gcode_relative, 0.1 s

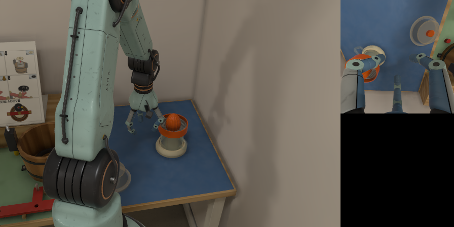R 339 -187 181, 0 -1 -100, 47 88 -1, 61, tips 0 -39 146, 33 19 146, -33 20 146. Base. Camera -492 -40 879, 77 -22 -60, -23 -97 6

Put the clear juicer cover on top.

G91 G1 X-10.2 Y19.6 Z-7.4 A0.0 B0.0 C0.0 S61.1
